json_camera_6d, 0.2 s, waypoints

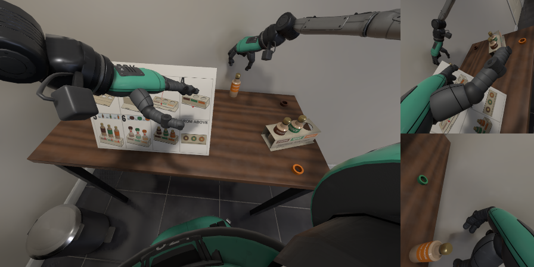R 173 -302 636, 2 28 96, -88 -45 15, 56, tips 15 11 125, 24 82 125, 7 82 125, -10 40 66, -21 39 60. L -90 -41 336, 7 52 85, -77 57 -29, 82, tips 116 -44 45, 27 -143 97, 3 -139 116, -7 -127 114, -17 -39 55. Base. Camera 487, 3 -60 -80
{"right": {"position": [0.173, -0.302, 0.636], "rotation": [-0.478, 0.846, -0.238, -0.878, -0.453, 0.153], "gripper": 0.056, "thumb": [0.015, 0.011, 0.125], "index": [0.024, 0.082, 0.125], "middle": [0.007, 0.082, 0.125], "ring": [-0.010, 0.040, 0.066], "little": [-0.021, 0.039, 0.060]}, "left": {"position": [-0.090, -0.041, 0.336], "rotation": [0.639, 0.629, -0.443, -0.766, 0.573, -0.291], "gripper": 0.082, "thumb": [0.116, -0.044, 0.045], "index": [0.027, -0.143, 0.097], "middle": [0.003, -0.139, 0.116], "ring": [-0.007, -0.127, 0.114], "little": [-0.017, -0.039, 0.055]}, "base": [0.000, 0.000, 0.000]}

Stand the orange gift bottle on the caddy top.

{"right": {"position": [0.174, -0.301, 0.639], "rotation": [-0.480, 0.846, -0.233, -0.877, -0.457, 0.149], "gripper": 0.056, "thumb": [0.015, 0.011, 0.125], "index": [0.024, 0.082, 0.126], "middle": [0.007, 0.082, 0.125], "ring": [-0.010, 0.040, 0.066], "little": [-0.021, 0.039, 0.060]}, "left": {"position": [-0.089, -0.040, 0.335], "rotation": [0.639, 0.629, -0.443, -0.766, 0.573, -0.291], "gripper": 0.081, "thumb": [0.116, -0.044, 0.045], "index": [0.027, -0.143, 0.097], "middle": [-0.001, -0.139, 0.117], "ring": [-0.003, -0.127, 0.113], "little": [-0.017, -0.039, 0.055]}, "base": [0.000, 0.000, 0.000]}
